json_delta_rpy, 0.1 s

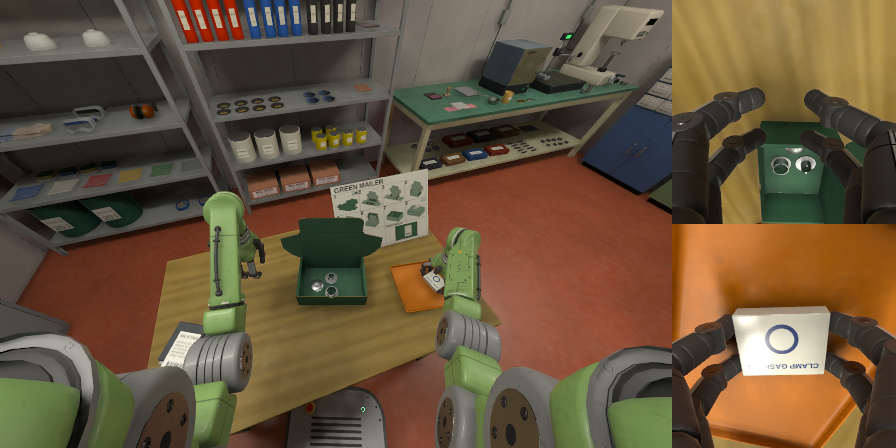R 519 -371 23, 0 0 -100, -85 -53 0, 64, tips 18 -42 147, 18 39 146, -18 39 146, -18 -41 147. L 463 263 200, 0 1 -100, 100 3 0, 29, tips 18 23 147, 18 -22 147, -18 -22 147, -18 22 146. Base. Camera 112 1 817, 65 1 -76, 2 -100 0

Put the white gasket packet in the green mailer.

{"right": {"position": {"x": -0.1, "y": 0.7, "z": 17.8}, "grip": 0.39}}
